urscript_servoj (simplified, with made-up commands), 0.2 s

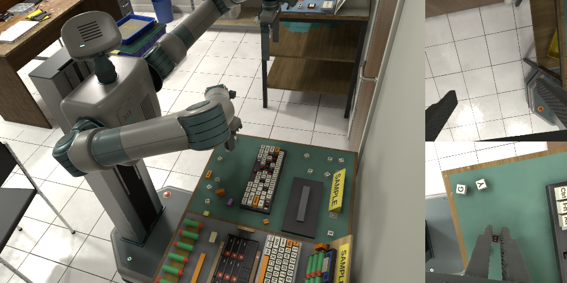R joints 111 -5 -109 117 -84 58 45, 378 141 52, 3 10 -99, 96 -29 0, 14. L joints 124 78 -95 109 107 -114 35, 443 506 268, 0 0 -100, 0 -100 0, 128. Torso joints 603. Base. Camera 768 -665 972, -35 62 -70, 92 38 -13
right: servoj([1.9391, -0.0850, -1.9037, 2.0463, -1.4688, 1.0168, 0.7925])
right: rq_move(226)
left: servoj([2.1622, 1.3575, -1.6550, 1.9109, 1.8669, -1.9904, 0.6116])
left: rq_move(0)
set_torso([0.603])
set_base([0.000, 0.000, 0.0000])

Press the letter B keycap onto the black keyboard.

right: servoj([1.8985, 0.0134, -1.8608, 1.9904, -1.3942, 1.0771, 0.2171])
right: rq_move(231)
set_base([0.000, 0.000, 0.0002])
